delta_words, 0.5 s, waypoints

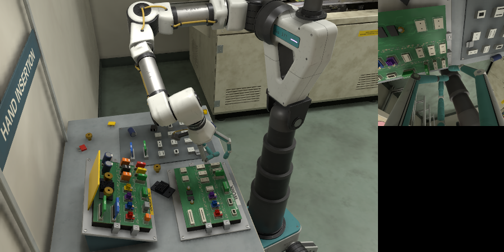R 87 811 864, 34 92 22, 40 -35 85, 37, tips 0 17 189, 25 15 200, -25 14 200. Base. Camera 892, 0 61 79, 100 1 0

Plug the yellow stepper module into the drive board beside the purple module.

R left 3 down 3 away 61 tipnear 6 ccw 36 tipright 5t500500500i500500500m500500500 B500500500
